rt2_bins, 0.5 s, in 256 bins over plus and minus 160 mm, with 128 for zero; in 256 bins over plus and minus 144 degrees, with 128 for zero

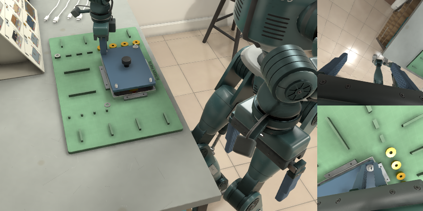R 371 -416 61, 0 0 -100, -55 -84 0, 18. L 489 343 319, 0 0 -100, 0 -100 0, 110. Base. Camera 864 553 842, -44 -57 -70, -81 58 3

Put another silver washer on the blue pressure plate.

0 128 128 128 128 128 128 186 128 128 128 128 128 128 0 128 128 128
